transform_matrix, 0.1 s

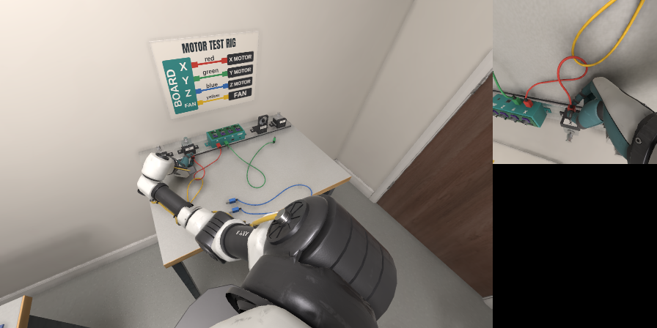R 556 -475 40, 35 -93 -13, -6 12 -99, 1, tips 15 34 124, 17 56 125, 6 45 62, -10 43 56, -22 42 51. Base. Head -58 45. Camera 52 -73 632, 35 -60 -72, -85 -53 3
matrix: -0.935 -0.060 0.348 0.556 -0.353 0.118 -0.928 -0.475 0.015 -0.991 -0.132 0.040; gripper: 0.001; thumb: 0.015 0.034 0.124; index: 0.017 0.056 0.125; middle: 0.006 0.045 0.062; ring: -0.010 0.043 0.056; little: -0.022 0.042 0.051
base: 0.000 0.000 0.000
head: -1.011 0.777

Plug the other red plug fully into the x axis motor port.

matrix: -0.935 -0.060 0.348 0.560 -0.353 0.118 -0.928 -0.477 0.015 -0.991 -0.132 0.040; gripper: 0.000; thumb: 0.017 0.049 0.119; index: 0.019 0.040 0.119; middle: 0.006 0.045 0.063; ring: -0.011 0.043 0.056; little: -0.021 0.041 0.051
head: -1.010 0.777
